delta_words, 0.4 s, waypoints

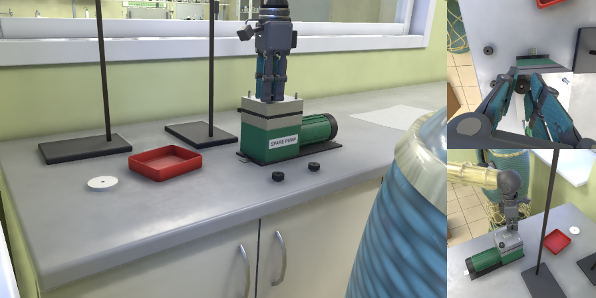R 105 151 839, 0 100 0, -25 0 97, 21. Camera 320, 1 32 95, 100 -2 0

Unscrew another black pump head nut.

R left 2 away 1 tipaway 1 ccw 51 close 21
